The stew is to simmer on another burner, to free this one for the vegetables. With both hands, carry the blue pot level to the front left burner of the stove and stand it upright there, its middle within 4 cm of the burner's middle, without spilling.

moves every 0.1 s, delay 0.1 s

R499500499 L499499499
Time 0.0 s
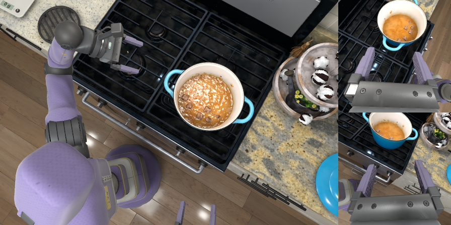C579 R522666222519544588594466497068e497687147 L482663318583556494489507401068e416685317

R499502499 L499501499
R499507499e500505498 L499507498e506510501
R499514498e500511496 L499515498e510520502
R500521498e500518496 L500521499e510525502
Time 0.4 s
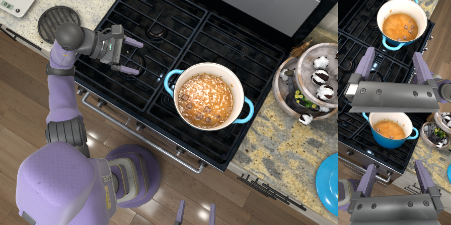C579 R522668222519544588594465497068e496688146 L482666318583556494488506401068e416687317

R500526499e498522496 L500525499e509528500
R499526499e498522496 L499526499e508529499
R498524498e499521497 L498523499e507526500
R498522498e501520499 L498521499e506523501
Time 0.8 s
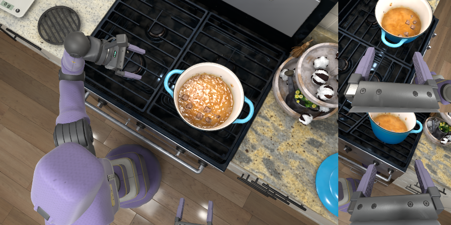C579 R523680222519544588594466497068e495696144 L483677318583556494489506401068e420700317

R499521499e502520499 L499521499e506522501
R499521499e502520499 L499521499e507523501
R499521499e501520499 L499521499e507523501
R499519499e502519499 L499519498e507521501
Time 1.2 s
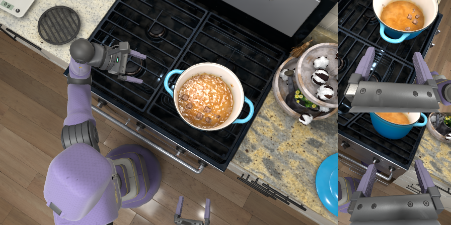C579 R523690222519544588594466497068e495705143 L482687318583556494488506401068e423711317

R498515498e504516500 L498514498e507517503
R498508498e504511501 L498508499e506510504
Re503504501 Le504503502
hold
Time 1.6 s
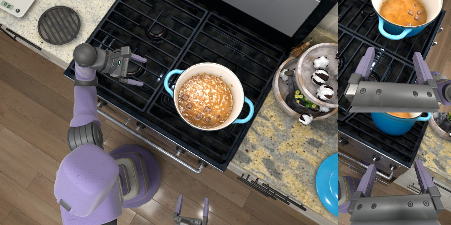C579 R522695222519544588594465497068e496712143 L482692318583556494489507401068e426719318

hold
R499500499
hold
R503501502501501502500 L501499498499498501500
R509504506503503506500 L504499497497496504500e493489503
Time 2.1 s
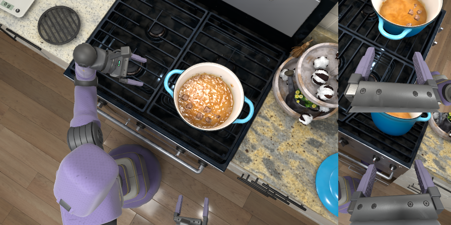C579 R522695222519544588594466497068e497712143 L482692318583556494489506401068e426719318

R517506510505505512500 L508499496495493507500e491481505
R525508515507507518500 L512499495493489509500
R529510519508508522469 L514499494492485511462
R529511521508508524500 L513500495492484511500
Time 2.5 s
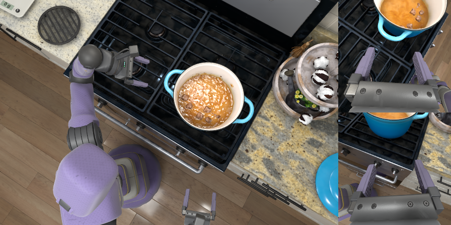C579 R530697227518541590598483488068e500715148 L486692317577563498499498400068e424711320

R528510521508509524500 L512500495492483511500
R526509520508509524500 L511501496493482511500
R524509520508508525500 L510502497493482510500
R522508520508508525500 L509503497494482510500
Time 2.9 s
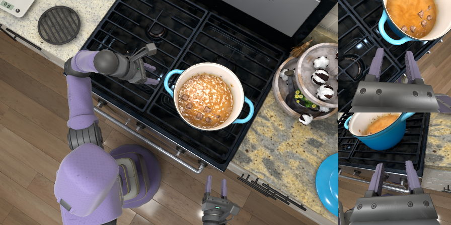C579 R542702237514536592595521477037e506718158 L492693315564576508526489404031e425697323

R520507520508508526500 L508504497495481510500
R518507519508507526500 L507505498495480509500
R516507518507507525500 L506506499496480508500
R513506518507507526500 L505507500497480509500
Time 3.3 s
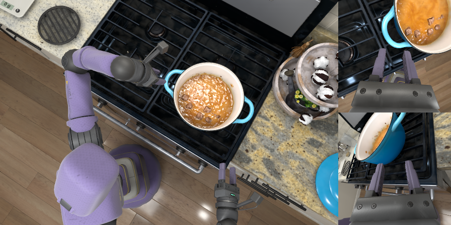C579 R552706246510531595576559472037e510719169 L497695315548586518554487417030e429684322

R511504518507506526500 L504508500498480508500
R509504518506506526500 L503508501498480508500
R507504517506505525500 L501509502499480507500
R505503515506504524500 L500509502500480506500e517489495
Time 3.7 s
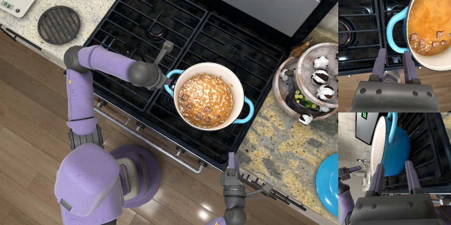C579 R557708255508526596545585473037e512719178 L499699316529592526578492438030e435674320

R502502513505504520500 L500508501501484505500
R501502511503503514500 L500507501501490504500
R499501506501501507500 L498505501500495502500
R498500502 L498502500500498500500
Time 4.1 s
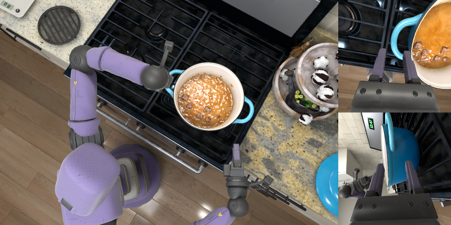C579 R559710261506521598516596478037e513718184 L500703317515594531591500459030e440670318

R498499499
hold
hold
hold
hold
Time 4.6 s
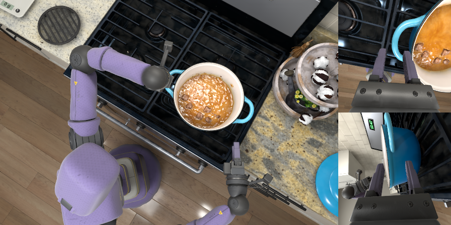C579 R559710262505522597514596478037e513718185 L500703317514594532592500460030e440670319

R497498497 L498498497
hold
hold
hold
L501508502
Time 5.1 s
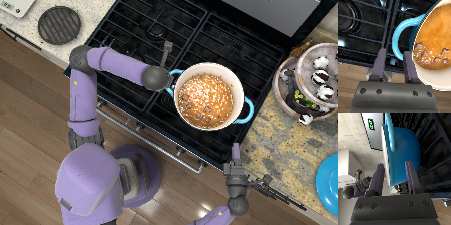C579 R559710262505522597514596478037e513718184 L499703317514594532592500460030e440670318

L502517506
L503523508
L503525508
L503523506
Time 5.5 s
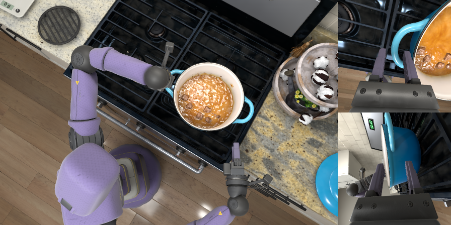C579 R559710262505522597514596478037e513718184 L501710319514594531592500460030e440673320

L502517504
L500509502
L499502500500500500500
hold
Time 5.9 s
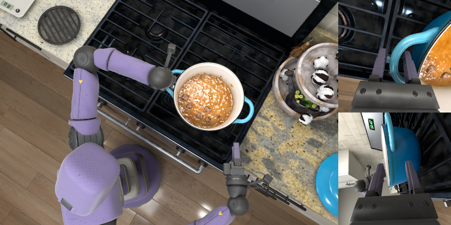C579 R559710262505522597514596478037e513718184 L502718322514594532592500460030e441676321

L498499498500500500470
hold
L499499499
hold
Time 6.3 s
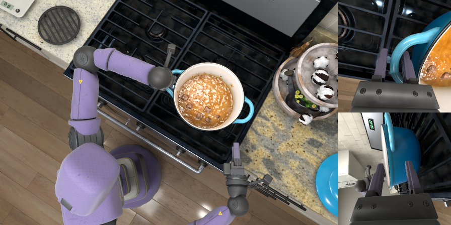C579 R559710262505522597514596478037e513718184 L502718322514594531592500460018e440676321

hold
hold
hold
L500499503501503500500
L502499507501506500500
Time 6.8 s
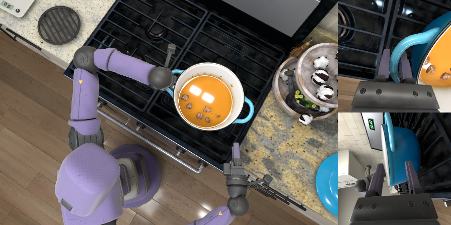C579 R559710262505522597514596478037e513718184 L502718322514594531592500461016e441676321

L505499511500509500500
L508499514500512500500
L511499516501514500500
L514499517501515499500
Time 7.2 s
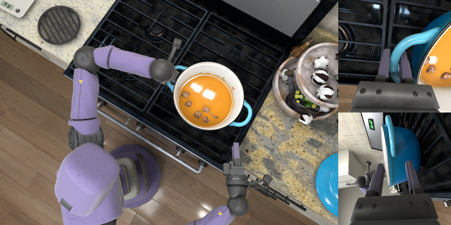C579 R559710262505522597514596478037e513718185 L505718328518594528585500447016e440677321

L515499517501515499500
L516499517501515499500
L518499516501515500500
L518499514501514500500
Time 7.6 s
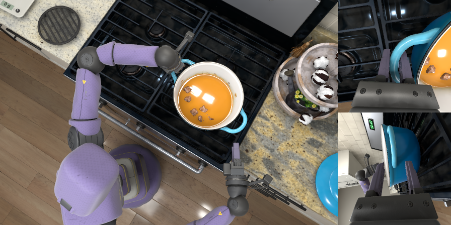C579 R559710262505522597514596478037e513718185 L512718336525594523568500427016e443676321

L516499511500512499500
L514499509500509499500
L510499506501506500500
L506499503501503500500
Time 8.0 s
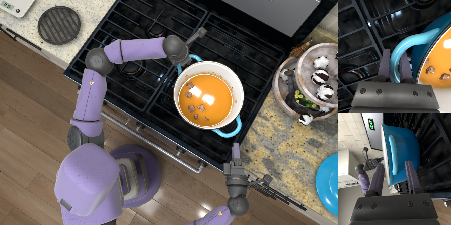C579 R559710262505522597514596478037e513718185 L519718341529594518553500415016e450675319

L503499501
hold
L500499499500499499500
hold
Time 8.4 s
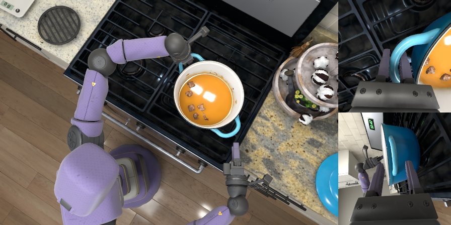C579 R559710262505522597514596478037e513718185 L520718342529594517550500414016e452675319

hold
L500499499500499499514
hold
hold
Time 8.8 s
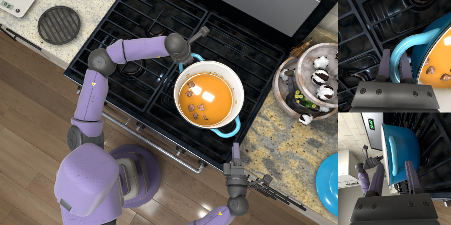C579 R559710262505522597514596478037e513718185 L521718342530594517550500414020e452675319

L498499498500499500500
L497497497
R497499499501501500500 L496494497498499497500
R497500502 L496491496496499493500
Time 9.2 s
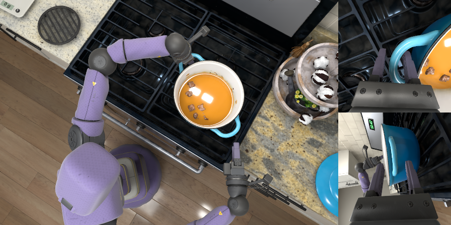C579 R559710262505521598514597478037e513718184 L521717342530594517551499414030e452675319

R496501505 L495490496492497488500
R496501506500501500500 L495490496489496483500
R497501506 L495492497487494479500
R497501506500501500500 L495494497486493478500
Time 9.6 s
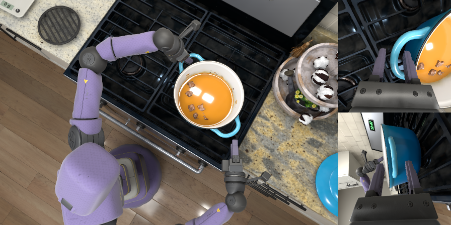C579 R558711265507521598514597478037e513719185 L519714341549587507553477418030e444679321

R497502507500501500500 L495496497485493479500
R498502508500501500500 L496497497485493479500
R499501508500501500500 L497499498485492478500
R498501507500501500500 L498500499485492478500
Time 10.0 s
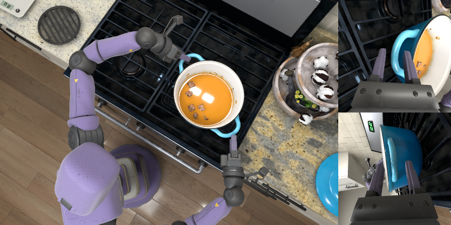C579 R558712269508521597513597478037e513719188 L518712340574567497548444433030e431690323

R498502508500501500500 L501500498486492478500
R499502508500501500500 L504500498486493479500
R499501508500501500500 L506500498487494480500e493507498
R499501507500501500500 L508500498488494483500
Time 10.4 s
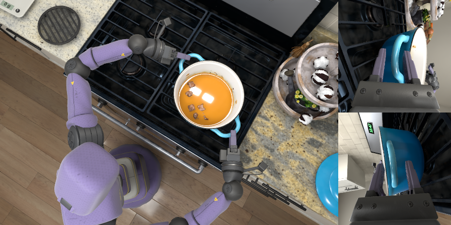C579 R558713273509521597513597478037e513719191 L520713341592538495531418453030e424701322

R499501505 L508500498491495488500
R499500504500501500463 L507499499495497492470
L503499499
hold
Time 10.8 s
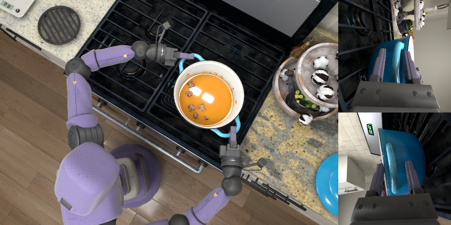C579 R558713276510522597512597477034e512718193 L524714341598522498520409464030e424702322

R498499498
hold
L497501498
L497500498500499502500
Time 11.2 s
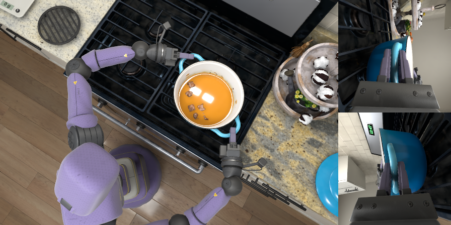C579 R558713276510521597512597478011e512718193 L524713341598520497517408464013e424702322

R498497498 L497496498
R498491498 L498491498
R498485498 L498485499
R497478498 L498478498
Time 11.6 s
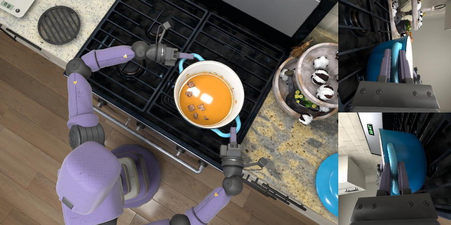C579 R559712276510522597511597477011e513718193 L524712341598521497518408464013e423703322

R495477496 L496477496
R494477494 L494477495
hold
R497491496
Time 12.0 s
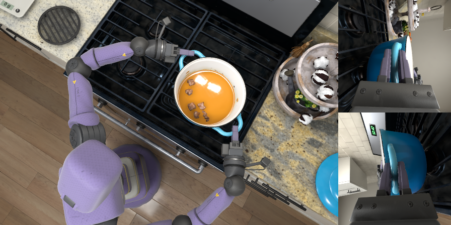C579 R558705276510522597511597476011e514715192 L524706341598521497518408464013e423702322

hold
hold
R491495500501499498500 L490494500500498502500
R484494504501498498500 L481494503
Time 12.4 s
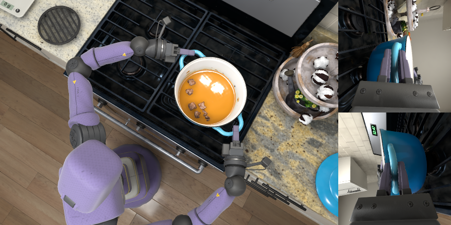C579 R558705277510522597511597477011e514714192 L524706341598520498518408464013e423702322

R477494509501497498500 L472495508500496501500
R473495514500496498500 L466495511500495501500
R467496519500495498500 L459496515500495502500
R462495522501494498500 L453496518500494502500
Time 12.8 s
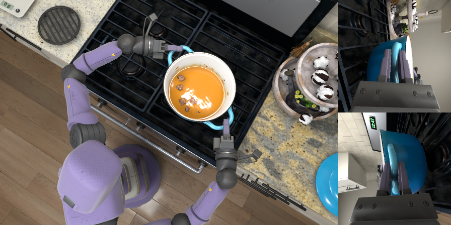C579 R549705283506522597512597477011e513716194 L511705346598520502520409465013e416709318

R460495524501494498500e494505522 L450495519500493501500e484511489
R459495524501494499500e493504524 L450495518500493501500e485507490
R460495524501494499500e493501523 L451496518500493501500e489505491
R460495524501493498500e493498524 L452496518499494502500e492503492
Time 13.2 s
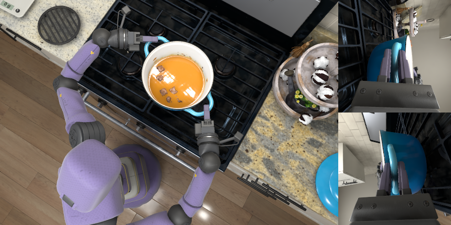C579 R532705295498522598514597478011e511718200 L489705355597520510522409466013e407717311

R460495524501493498500e491497525 L452496519499494502500e493500495
R459495525501494499500e490496527 L452496519500493501500e494498496
R459495525501494499500e489495527 L451496518500493501500e495496498
R459495524501494498500e487494528 L451495518500493502500e496493501
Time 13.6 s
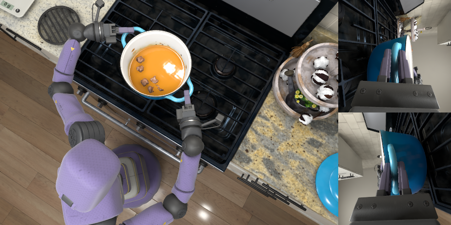C579 R516705307490522597516597480011e508718209 L468705363596520518525408468013e403719307

R459496524501494499500e486493528 L452496518500493502500e498491503
R459498524501494499500e488487526 L453498517499493501500e499489505
R464500520501494498500e491483521 L459501514499494501500e500488506
R470502515501495498500e491486519 L467503511499495502500
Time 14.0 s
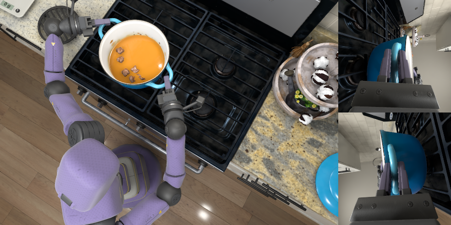C579 R499706320482522596517597481011e503716219 L446706372595520526527408471013e401718306

R478504510501497499500e490491516 L477505507500496502500
R484505505501498499500e492493512 L484506504500497502500
R491505500501498498500e493497509 L492505500
R496505497e494500506 L498504498499498502500
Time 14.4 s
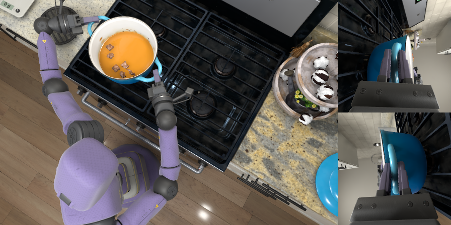C579 R491710326478522595518597482011e501713223 L436711376594520529528408471013e400715307

R498503495e495500505 L500502497
R497501495501500499500e495500505 L500501496
Re496498506
hold
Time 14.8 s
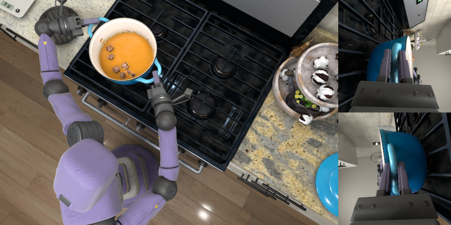C579 R490713325478520595519597484011e500714223 L436713375594519530528408471013e400717306

hold
hold
R498502498499500499526 L502503499499499503517
hold
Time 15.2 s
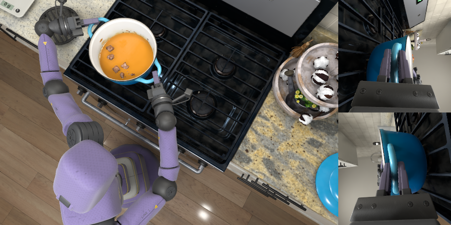C579 R490713325478520595519597484011e500714224 L436713375594519530528408471013e401717306

hold
L501502499
hold
hold
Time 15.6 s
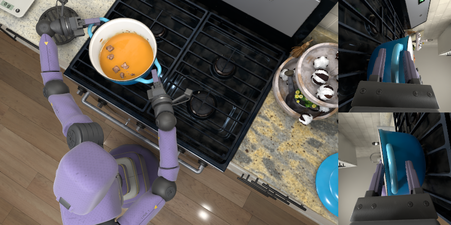C579 R490713325478521595519597483037e500714224 L437713376593521530530409472030e401716307

R499498494 L493498496
R501497487 L485496493
R503494480 L477493490
R504492475 L471491488
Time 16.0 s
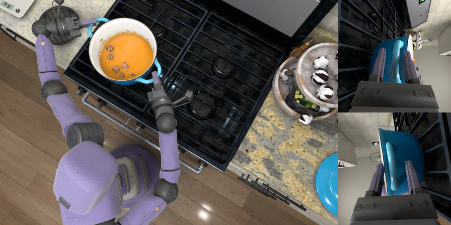C579 R491713322478521595520597483037e501714222 L432713374593522530530409473030e400716306

R504486473500500500531 L467489485500500500538
R504479472 L465486482
R504470475 L469483479
R502461482 L479482478
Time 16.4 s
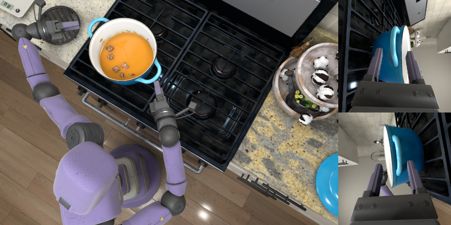C579 R493706311478522595520596483050e507715213 L418708368593522531531409473049e395712303

R501461489 L490484481
R500470495 L497488486
R499482498 L500493491
R499492498
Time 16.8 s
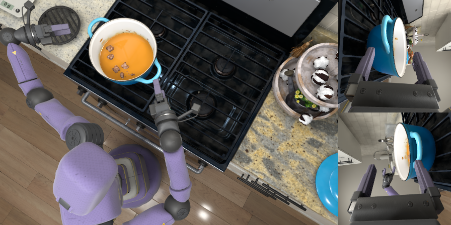C579 R494692307478522595520596482068e510707212 L414702361593522531531409473068e390711298

L500498498
hold
hold
hold
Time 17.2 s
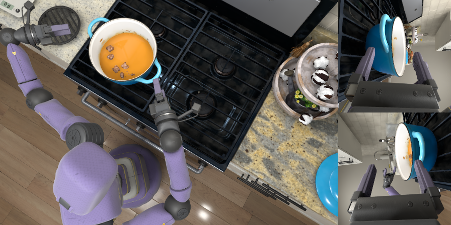C579 R494691307478522595520597483068e510706212 L415701361593522531530409473068e390711297

hold
hold
hold
hold
